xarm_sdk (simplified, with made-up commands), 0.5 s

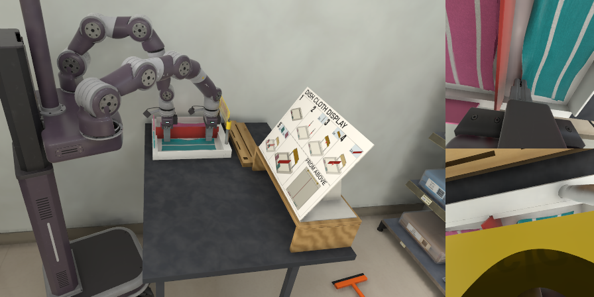R 567 -19 28, -1 0 -100, -34 -94 0, 2. L 386 51 28, 1 -1 -100, -35 -94 0, 3. Base. Camera -114 -1129 767, 49 70 -52, 85 -52 9
right.set_servo_cartesian([566.5, -18.8, 28.5, 179.9, 0.5, -20.0])
right.set_gripper_position(22)
left.set_servo_cartesian([386.3, 51.0, 27.6, 179.7, -0.4, -20.2])
left.set_gripper_position(23)
base.move(0.0, 0.0, 0.0)

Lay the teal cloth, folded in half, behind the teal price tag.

right.set_servo_cartesian([566.0, -22.1, 47.9, 180.0, 0.5, -19.9])
right.set_gripper_position(185)
left.set_servo_cartesian([385.2, 48.4, 48.1, 179.7, -0.4, -19.7])
left.set_gripper_position(177)
